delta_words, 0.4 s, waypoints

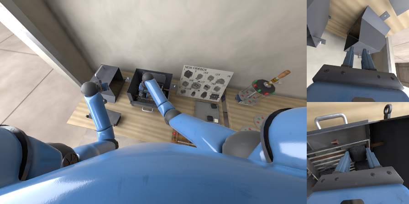R -82 751 482, -20 98 4, -96 -21 19, 48. L -347 589 439, -15 77 62, -97 0 -23, 26. Base. Camera 905, 0 88 48, 100 0 0

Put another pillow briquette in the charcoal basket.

R down 5 tipaway 1 cw 1 open 15 L right 0 tipaway 0 B500500499
